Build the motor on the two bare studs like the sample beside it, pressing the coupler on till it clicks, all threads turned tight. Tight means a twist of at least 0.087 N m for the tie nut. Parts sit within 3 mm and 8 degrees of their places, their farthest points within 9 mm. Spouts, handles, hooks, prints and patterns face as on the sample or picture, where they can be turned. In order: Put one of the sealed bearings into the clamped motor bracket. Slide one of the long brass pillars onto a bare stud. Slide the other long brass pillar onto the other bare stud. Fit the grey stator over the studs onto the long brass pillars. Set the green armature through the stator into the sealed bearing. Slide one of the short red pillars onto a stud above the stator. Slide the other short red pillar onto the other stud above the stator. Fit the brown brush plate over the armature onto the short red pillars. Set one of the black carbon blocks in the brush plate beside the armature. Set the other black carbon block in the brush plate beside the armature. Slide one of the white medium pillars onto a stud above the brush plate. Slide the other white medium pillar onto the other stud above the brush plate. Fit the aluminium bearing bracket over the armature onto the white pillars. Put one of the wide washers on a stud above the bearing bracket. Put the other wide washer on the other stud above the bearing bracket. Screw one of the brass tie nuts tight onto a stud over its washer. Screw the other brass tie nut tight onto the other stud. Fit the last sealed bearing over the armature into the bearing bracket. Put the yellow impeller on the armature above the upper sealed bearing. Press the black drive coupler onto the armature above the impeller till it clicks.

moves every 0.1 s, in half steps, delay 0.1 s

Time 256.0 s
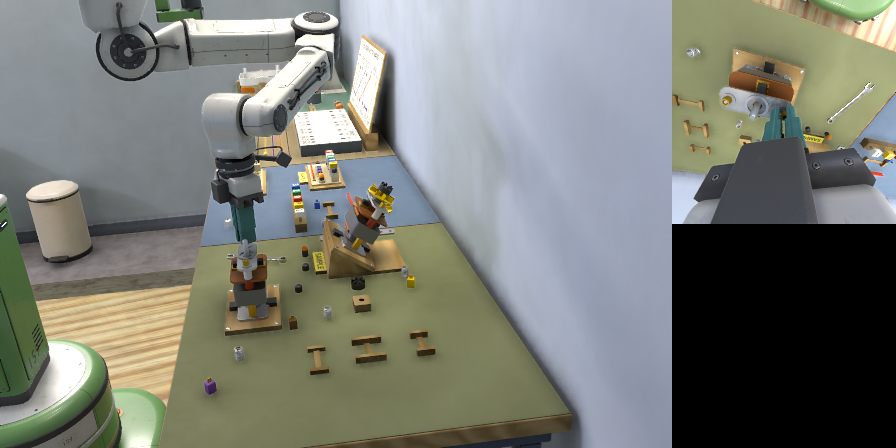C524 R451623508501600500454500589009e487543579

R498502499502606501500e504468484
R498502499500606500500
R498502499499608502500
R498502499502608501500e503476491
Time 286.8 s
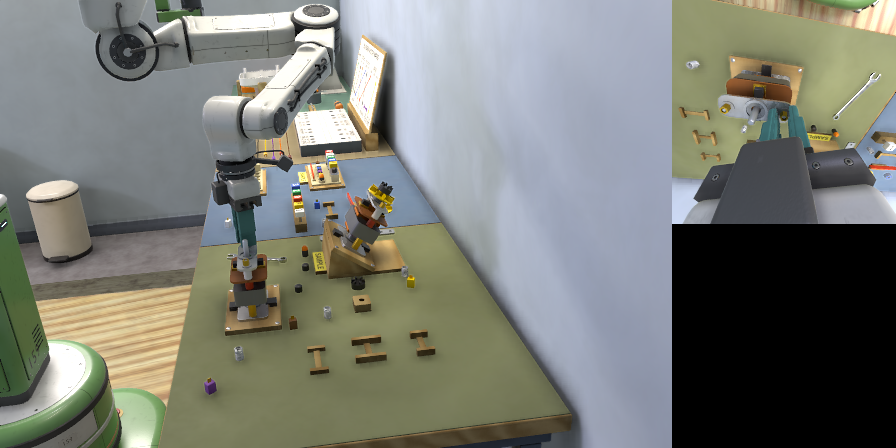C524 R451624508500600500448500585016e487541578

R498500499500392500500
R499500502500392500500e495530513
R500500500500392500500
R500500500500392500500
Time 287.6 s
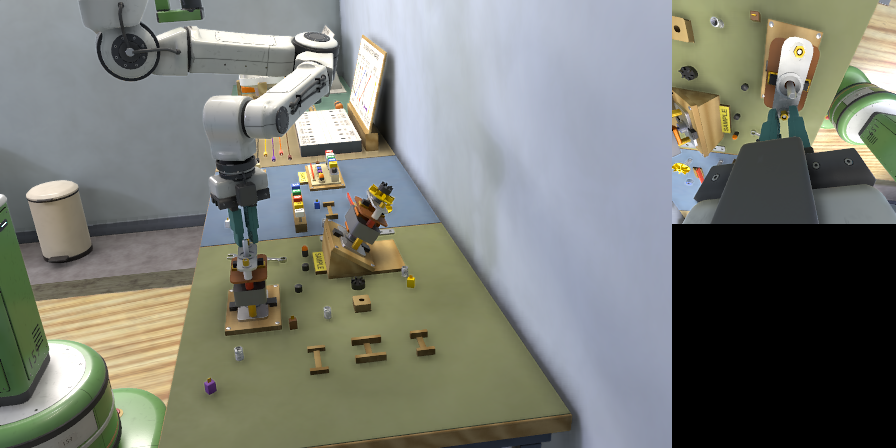C524 R451624508500600500423500436016e484558584

R500500500500392500500
R498498499500392500500
R499498502500392500500e486540508
R500500500501392498500
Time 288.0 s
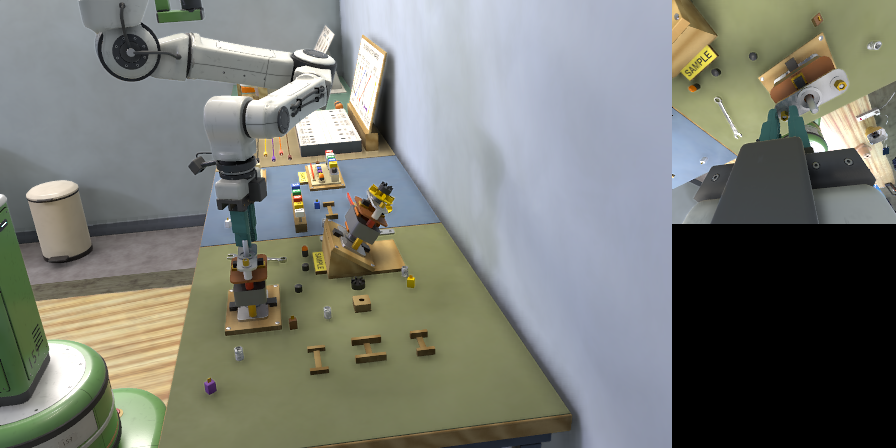C524 R451624508500600500483500401016e482564585

R500500500501400498500e487538501
R498500499498436499500
hold
hold
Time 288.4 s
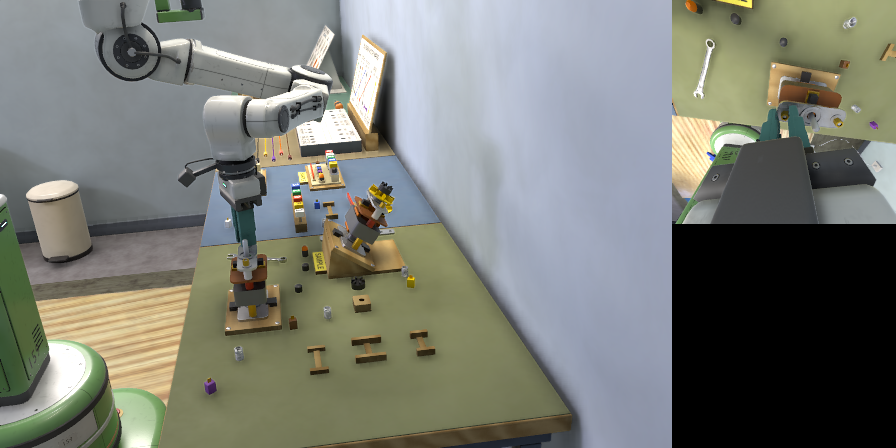C524 R451624508500600500548500412016e479572586

R500500500500500500484
hold
hold
hold
R500498500
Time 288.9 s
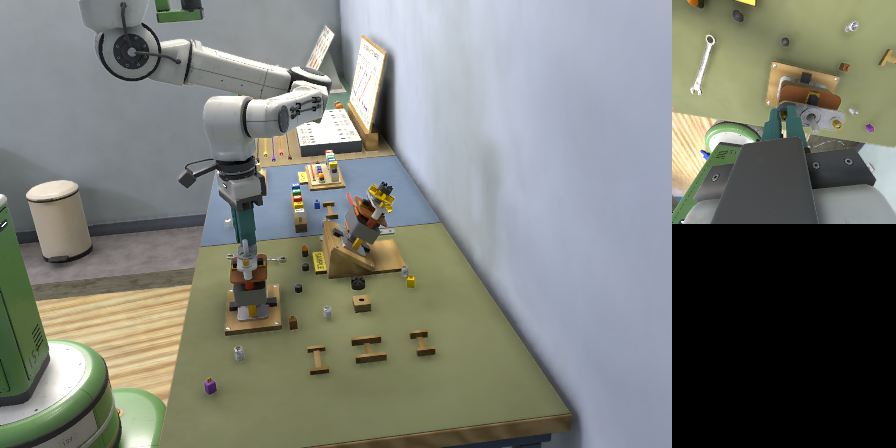C524 R451624508500600500550499413010e479572586

hold
R499498502502508501500
R499498502502546501500
R499498502500586500500e514460497
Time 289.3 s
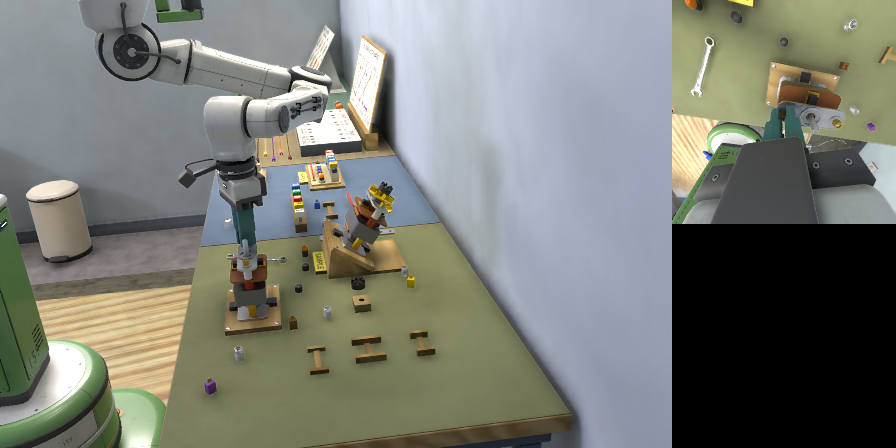C524 R451624508500600500544500410009e479572586

R499498502500604500500
R499498502502608501500
R499498502503610499500e517452489
R499498502501610498500
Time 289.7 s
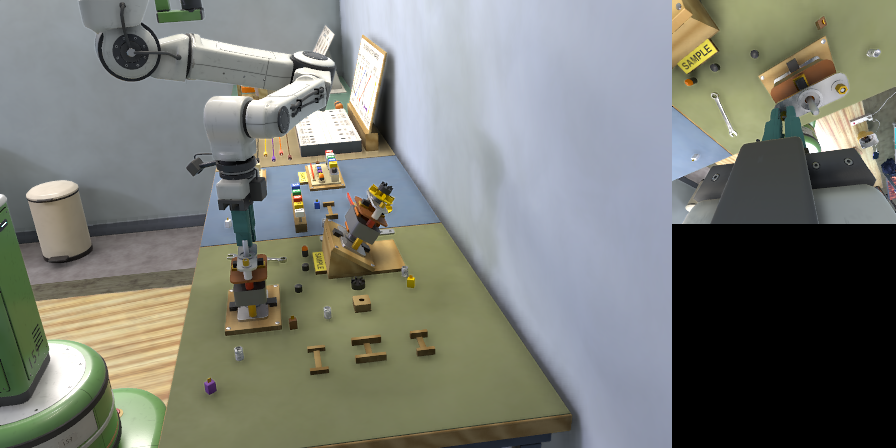C524 R451624508500600500470500404009e482564585

R499498502502610501500
R499498502502610501500e511456487
R500498500501610498500
R500498500501608498500
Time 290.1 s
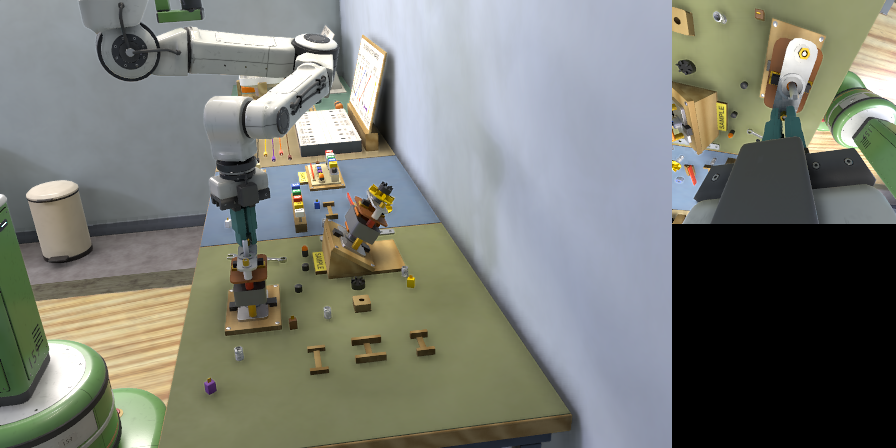C524 R451624508500600500410500456009e485555583

R498498499501608498500e508462484
R497498501503608499500
R497498501502610501500
R497498501500610500500e503466486
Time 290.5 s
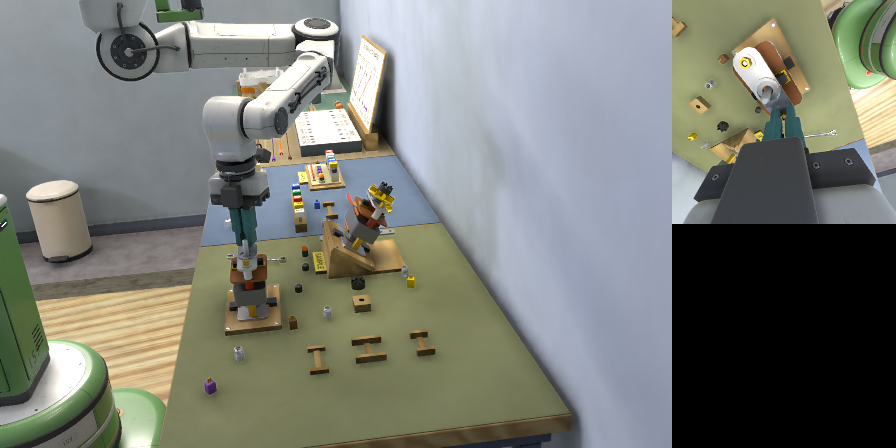C524 R451624508500600500406500534009e486547581

R497498501500608500500
R497498501500608500500
R497498501502608501500e503470486
R497498501502608501500
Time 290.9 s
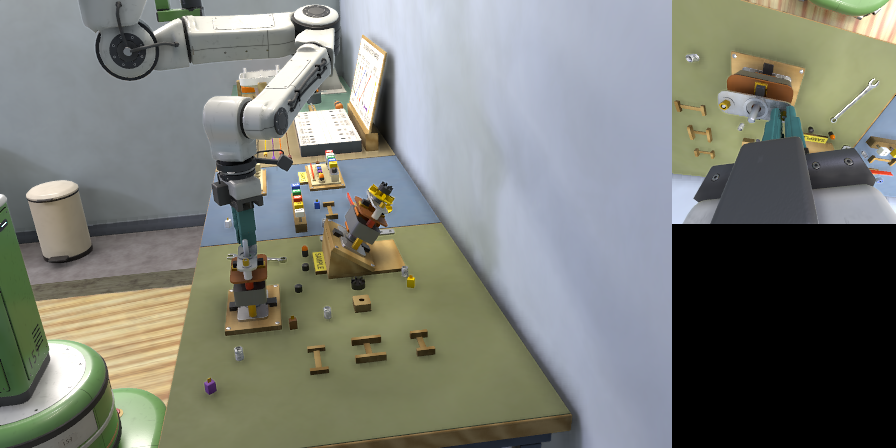C524 R451624508500600500459500591009e487541579

R497498501500608500500e501468485
R497498501500608500500
R497498501502608501500
R497498501502610501500e501472485
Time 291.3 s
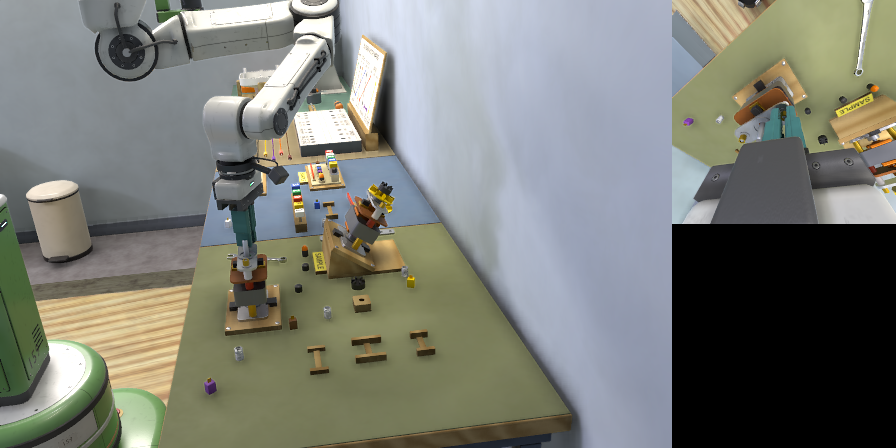C524 R451624508500600500538500593009e488534576

R497498501502610501500
R497498501500608500500
R497498501500608500500e499476487
R497498501502600501510
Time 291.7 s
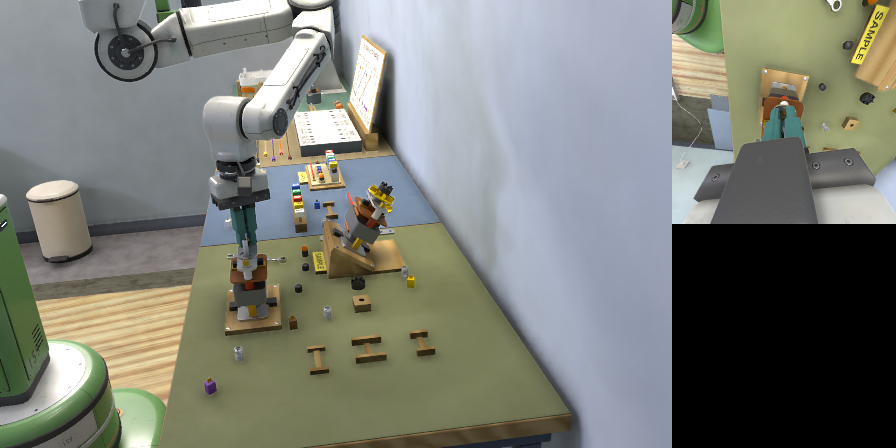C524 R451624508500600499593500537009e488530573

R497498501502564501507
R499498502500524500500
hold
hold
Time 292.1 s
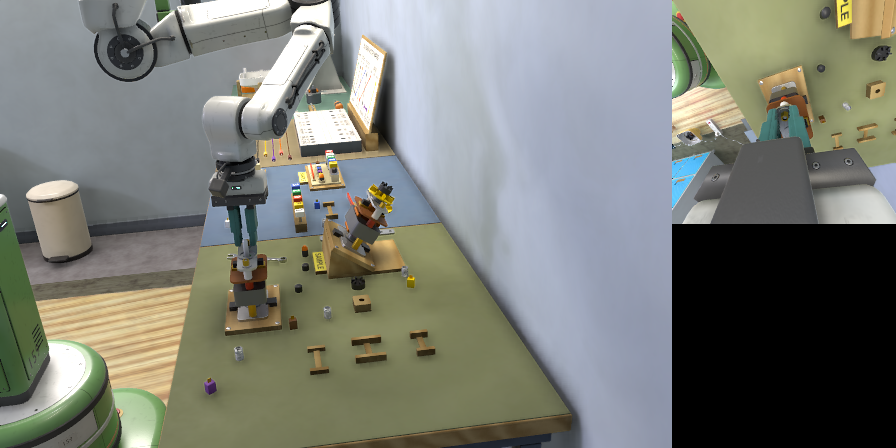C524 R451624508500600500600500499019e487527571

hold
hold
hold
R498500499500458500500
R498500499500416500500e502512507
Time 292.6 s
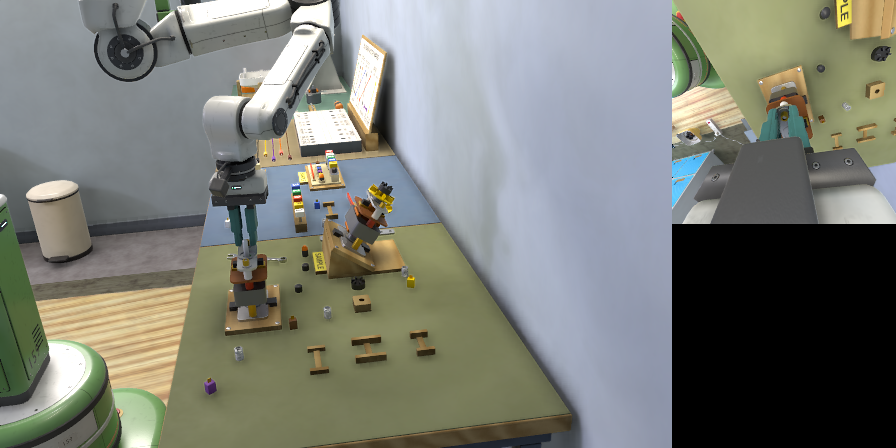C524 R451624508500600500599500511016e488527572

R500500500500398500500
R500498500500398500500
R500500500500398500500e500522511
R500500500500398500500
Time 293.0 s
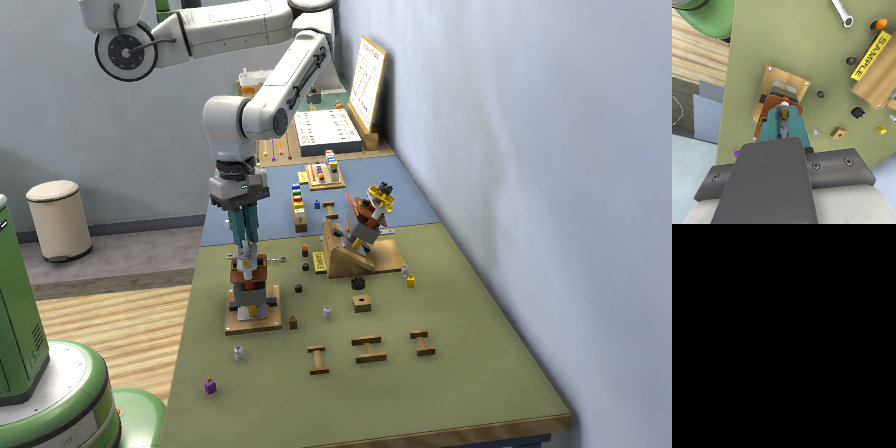C524 R451624508500600500572500570016e488531574

R500500500501398498500
R500500500501398498500e501520509
R498498499500398500500
R500500500500398500500
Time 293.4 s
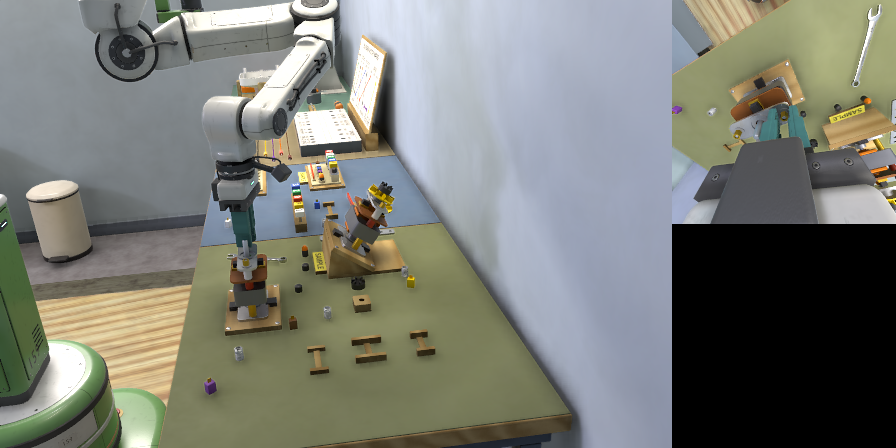C524 R451624508500600500504500600016e488535576

R500500500498398499500e500524513
R500500500498396499500
R500498500500396500500
R498500499500398500500e497528508
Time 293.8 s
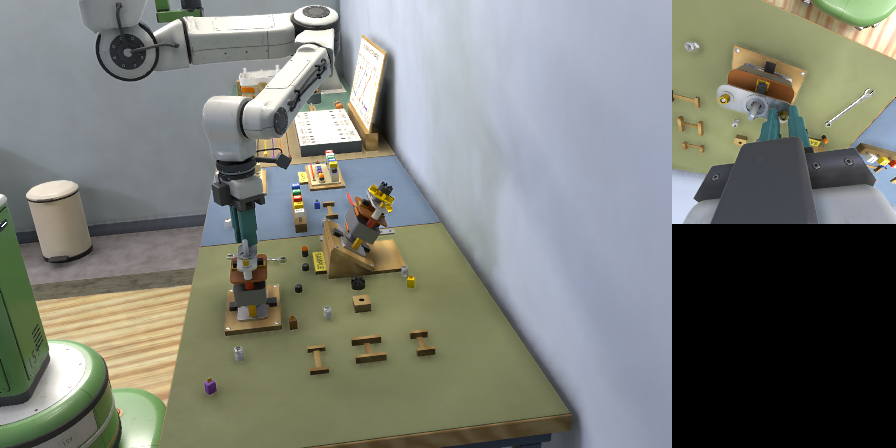C524 R451624508500600500427500568016e487543579

R500500500500398500500
R500500500500398500500
R500500500500398500500e495528507
R500500500500398500500
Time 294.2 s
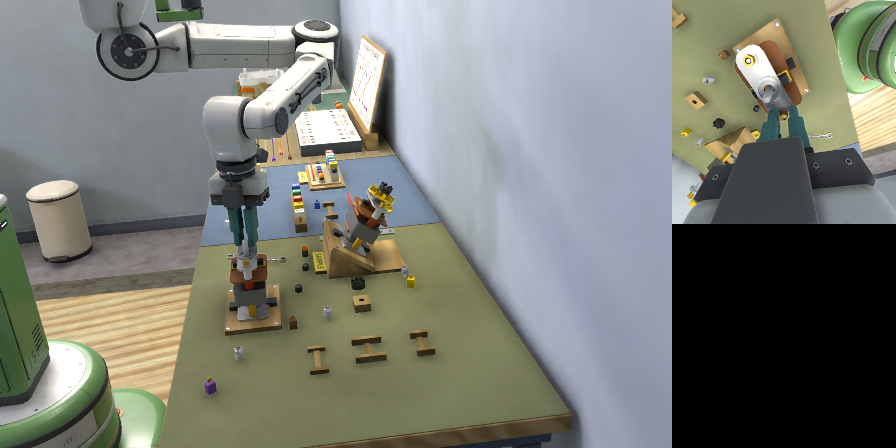C524 R451624508500600500400500508016e486548581

R500498500500398500500
R500498500500398500500e493532508
R500500500500398500500
R498500499500404500500
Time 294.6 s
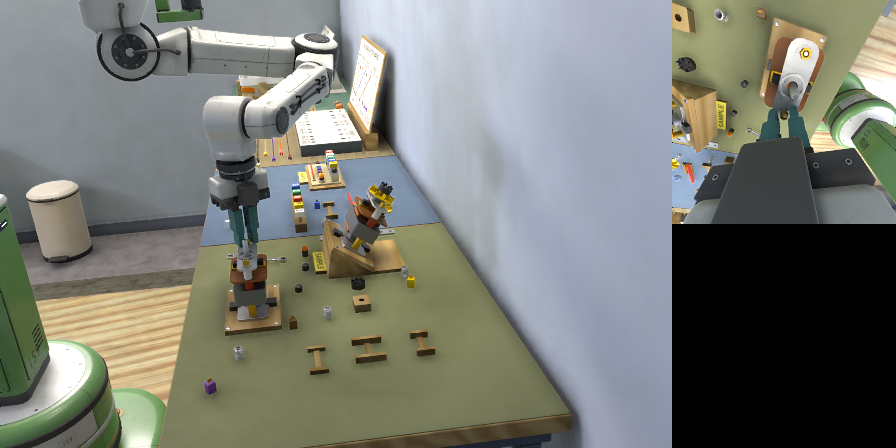C524 R451624508500600500422500438016e485555583

R498500499500440500500
hold
hold
R500500500500500500484
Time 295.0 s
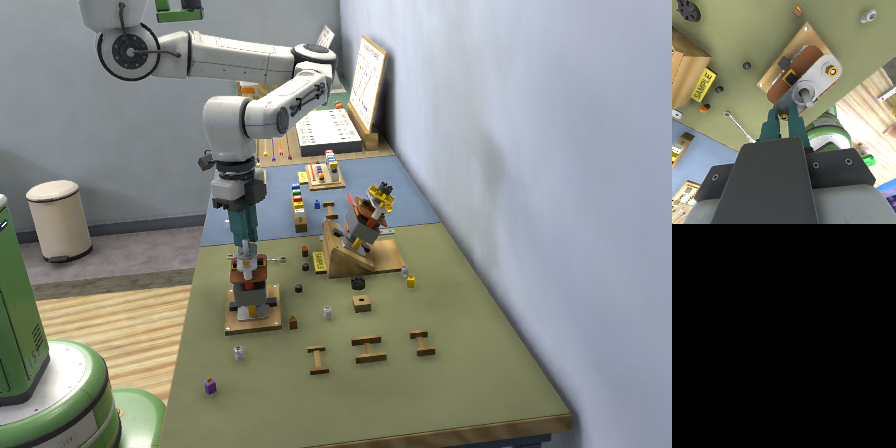C524 R451624508500600500449500414016e483560584

hold
hold
hold
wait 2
R500498500500508500500
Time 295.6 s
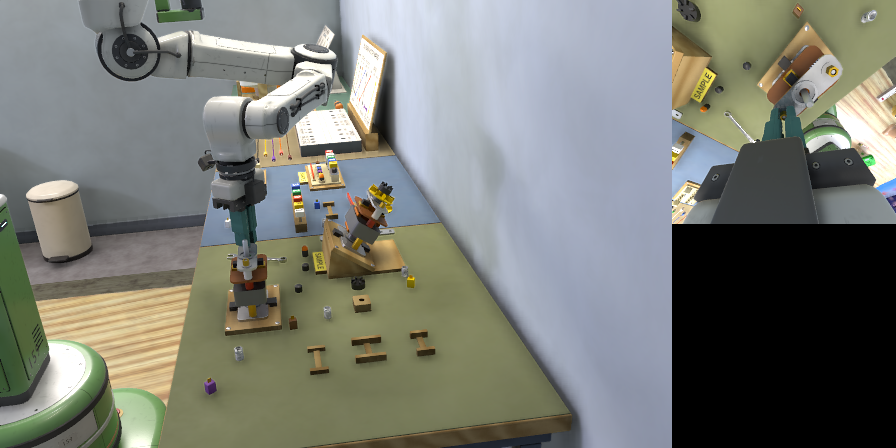C524 R451624508500600500449500414009e483560584

R500498500500546500500e507476494
R500500500500588500500
R500500500500608500500e510456489
R500498500500610500500
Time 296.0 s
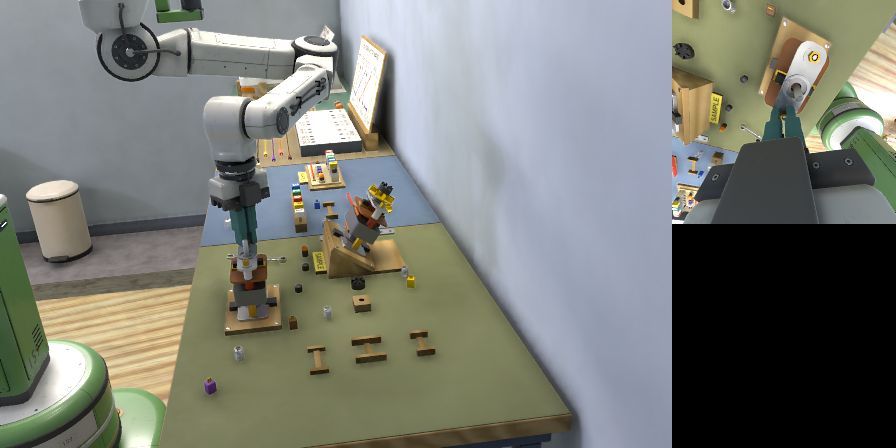C524 R451624508500600500418500443009e485556583

R500498500500610500500
R498500499500612500500e507466488
R498500499500612500500
R498500499500612500500
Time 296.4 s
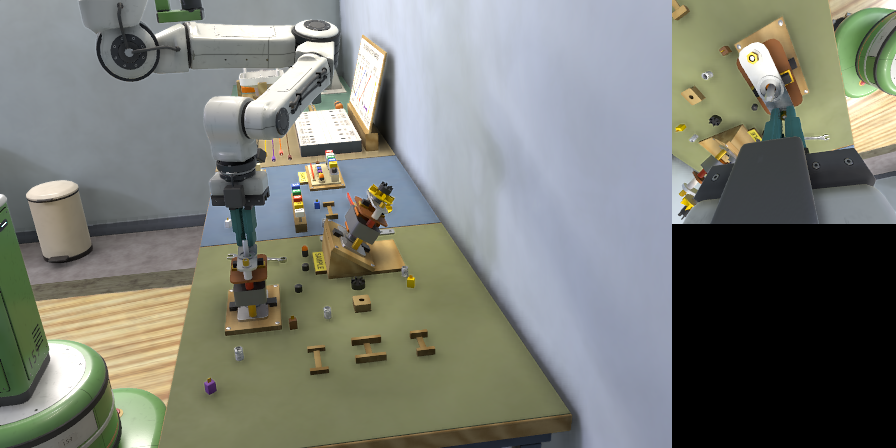C524 R451624508500600500403500522009e486548581

R498498499500612500500e505466487
R498498499500612500500
R498498499500612500500e503464486
R497498501500612500500
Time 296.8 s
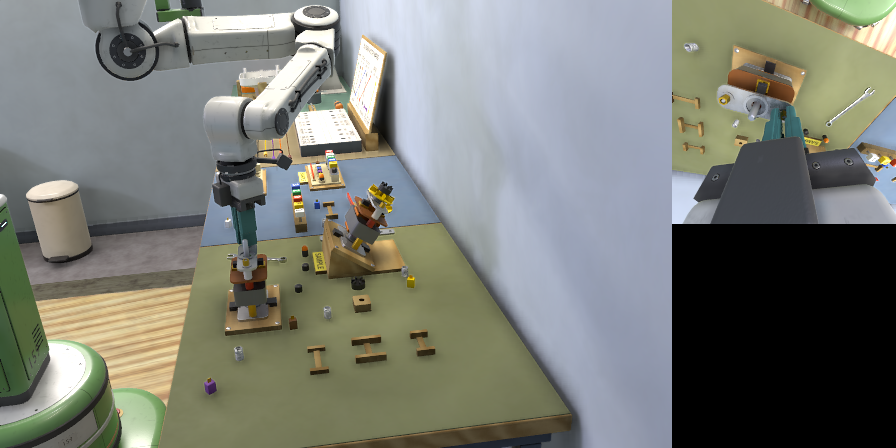C524 R451624508500600500451500587009e487541579

R497500501500614500500
R497500501500614500500e501470485
R497500501500614500500
R500500500501606498500
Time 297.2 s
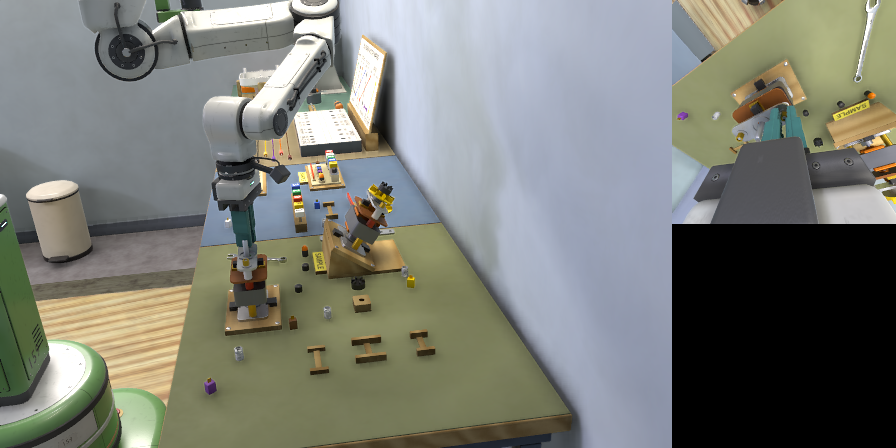C524 R451625508500600500531500595010e488535576

R500498500500568500500
hold
R500498500500504500500
hold
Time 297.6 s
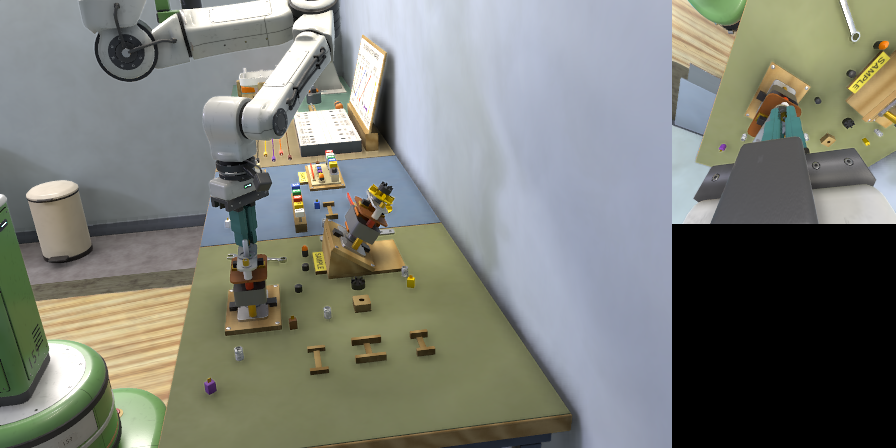C524 R451625508500600500566500575010e488532574

R500498500500500500510
R500498500500500500506
hold
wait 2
R500500500
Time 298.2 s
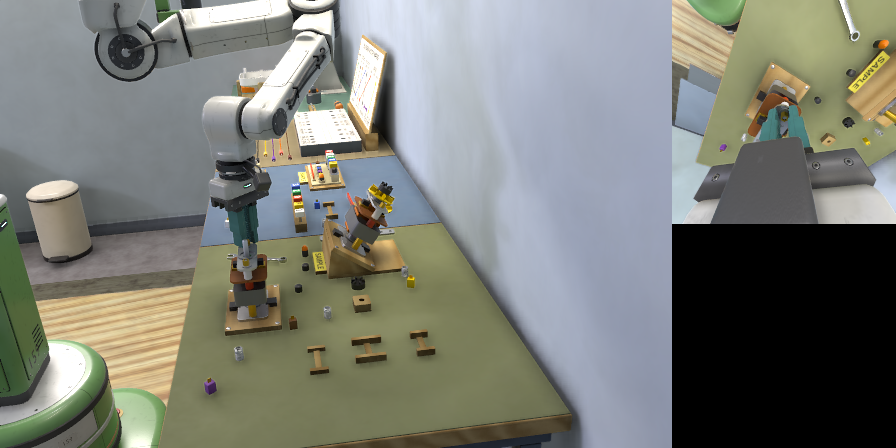C524 R451624508500600500566500575016e488531574

R500498500
R500486500
R501472503500498500500
R506458513500494500500
R509452522500492500500
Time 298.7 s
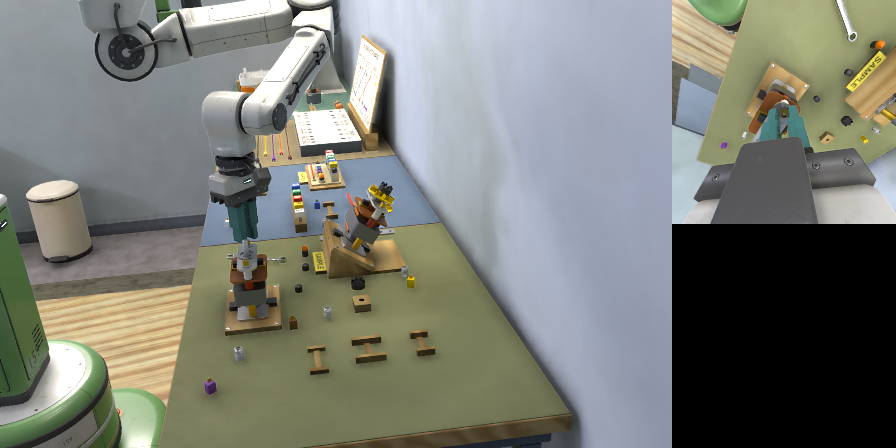C524 R451621509500600500566500575016e487529575

R506468517500494500500e491494537
Re497538525
R500500500e499564519
Re498572523
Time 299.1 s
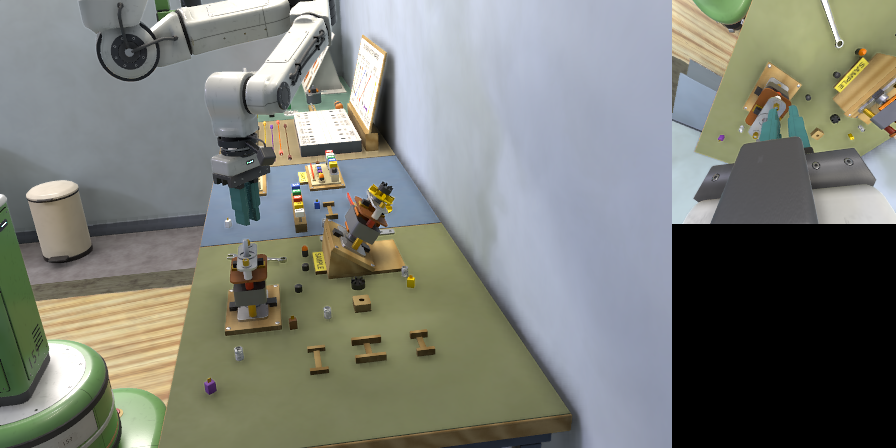C524 R453615512500600500563500578016e486529582

hold
Re494566515
Re490588515
R509500521500492500522e481566540
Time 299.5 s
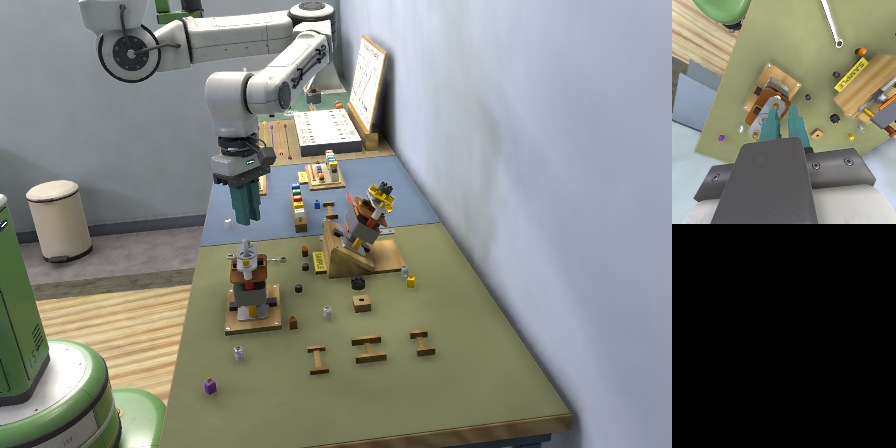C524 R453615512500600500563500578016e485542587

R529498555501478498500
R541498586500468500500
R547502596500464500500
R549506599500462500500
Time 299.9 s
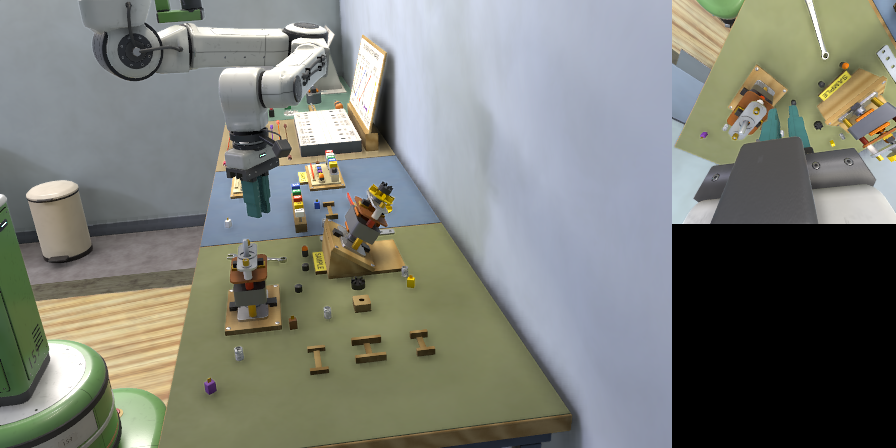C524 R458615522500600500551500586016e478550602

R548508601500462500500
R548508601502462501500
R548510601502462501500e410512582
R549512599501460498500e408528570
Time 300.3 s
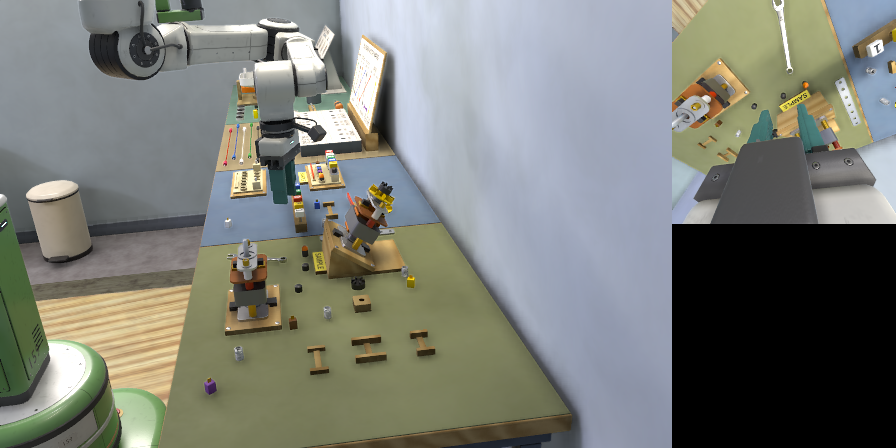C524 R469616544500600500525500597038e460549625

R548514601501460498500e415520556
R548516601500462500500
R549518599500464500500
R549520599502462501500
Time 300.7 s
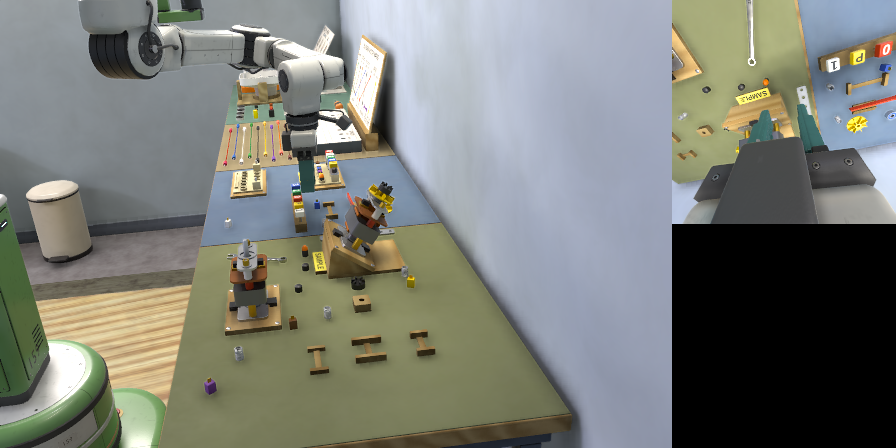C524 R479619565500600500496500600038e441553639

R549522599503462499500
R547524598501462498500
R547526596501462498500
R549526597500464500500
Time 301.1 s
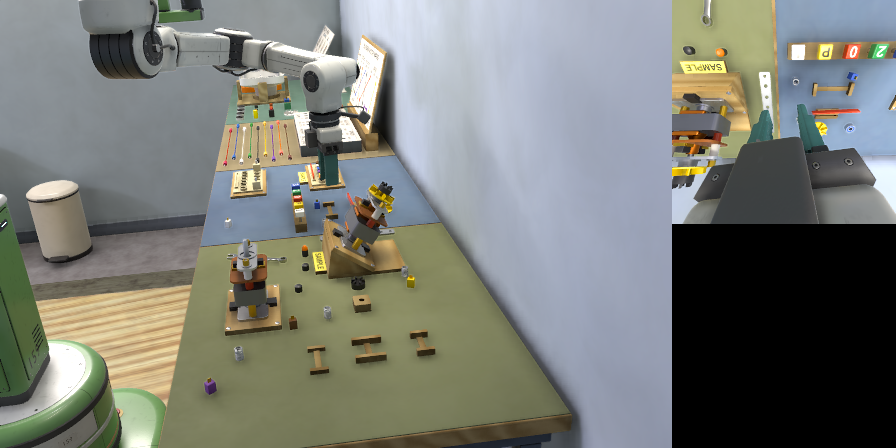C524 R490624587500600500468500595038e431555643

R547528596500464500500e489508502
R547530596501462498500
R547532596501462498500
R546536594501464498500
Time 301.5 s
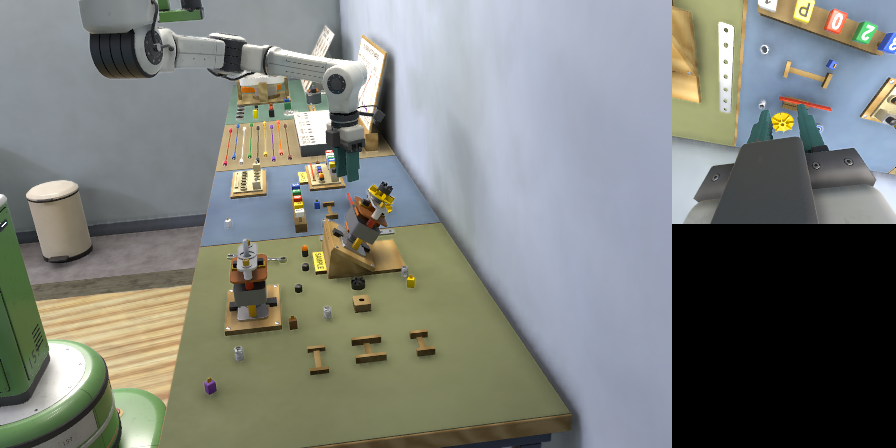C524 R500631608500600500443500582038e427558644

R547540592503466499500
R543544584502468501500
R537548573500472500500e528522483
R528546551501480498500e523518485
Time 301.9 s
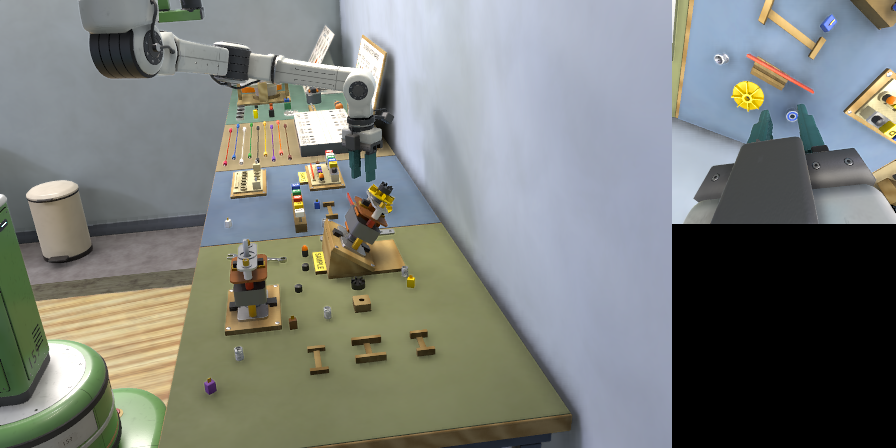C524 R510639628499600500423500564038e431563641

R516538525501490498500
R506524507
hold
hold
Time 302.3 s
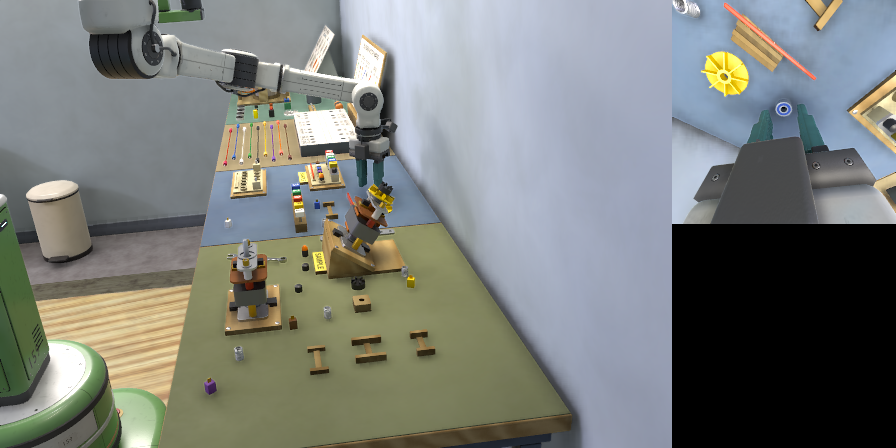C524 R514648635500600499418500557038e434567639

R501500498
hold
R503506499
R503514499503498499500
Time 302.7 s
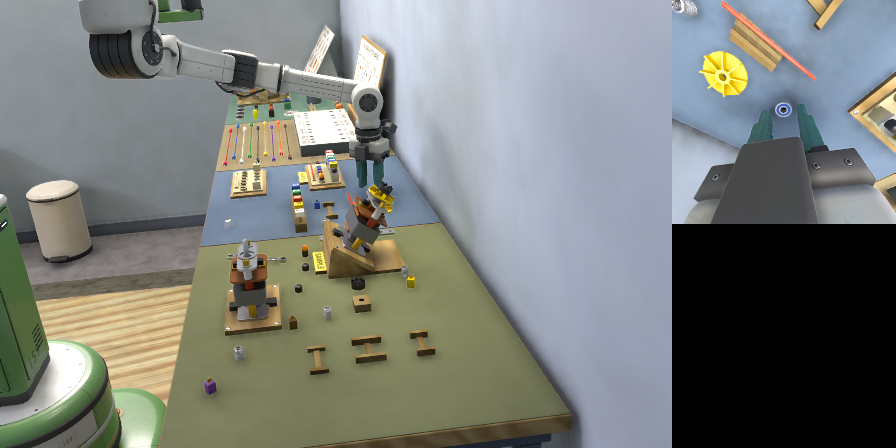C524 R514648635500600500418500557038e434567639

R503522499
R500526500
R500520500
R500508500
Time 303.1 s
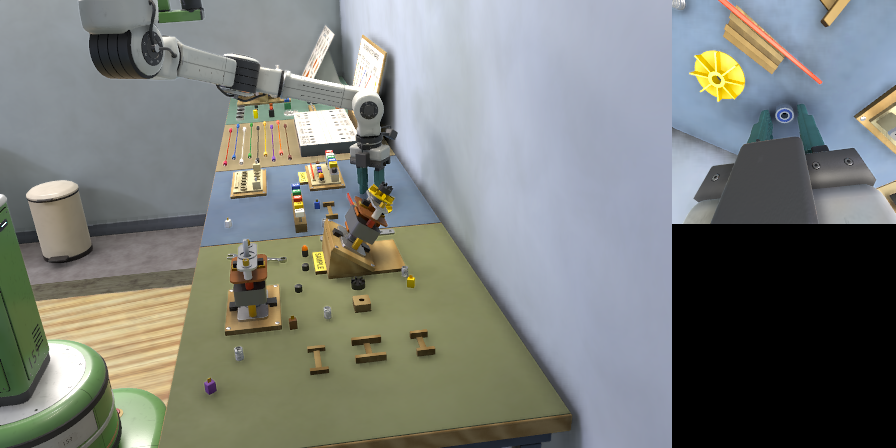C524 R514653635500600501417500556038e435570638

hold
R500500500500500500462
hold
hold
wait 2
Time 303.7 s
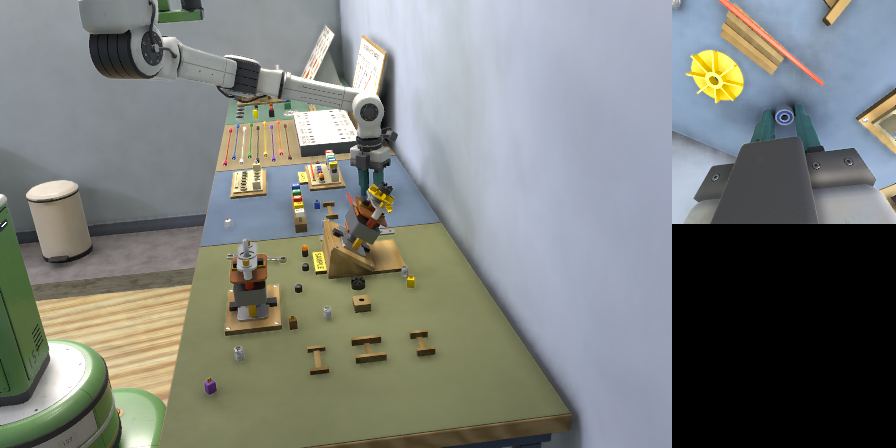C524 R514654635501600501417500556027e435570637

hold
R500496500
R500486500
R499470497
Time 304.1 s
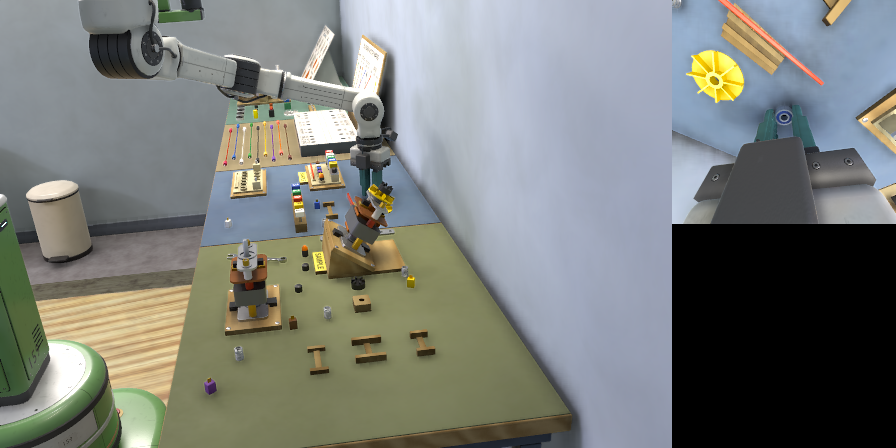C524 R514653635500600501417500556024e435570637

R494448487500496500500
R487432472500492500500e484462520
R476430449500484500500e477462521
R466438425499476502500e477472517
